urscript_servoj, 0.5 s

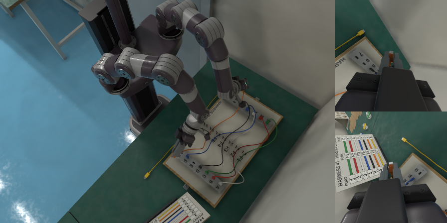R joints -17 52 11 98 120 -57 25, 447 -241 194, 0 -76 -65, -69 47 -55, 15. L joints -16 55 10 92 121 -59 20, 473 242 194, 0 76 -65, 69 47 55, 15. Torso joints 826. Base. Camera 713 -429 1305, -35 26 -90, 75 66 -10
servoj([-0.2945, 0.9058, 0.1997, 1.7121, 2.0909, -0.9882, 0.4381]) # right
rq_move(215) # right
servoj([-0.2744, 0.9570, 0.1767, 1.6033, 2.1174, -1.0223, 0.3529]) # left
rq_move(215) # left
set_torso([0.826])
set_base([0.000, 0.000, 0.0000])

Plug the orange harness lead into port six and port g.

servoj([-0.3001, 0.8537, 0.3447, 1.6635, 2.1081, -0.8733, 1.5899]) # right
rq_move(255) # right
servoj([-0.2747, 0.9445, 0.2872, 1.5168, 2.1600, -0.9274, 1.4579]) # left
rq_move(255) # left
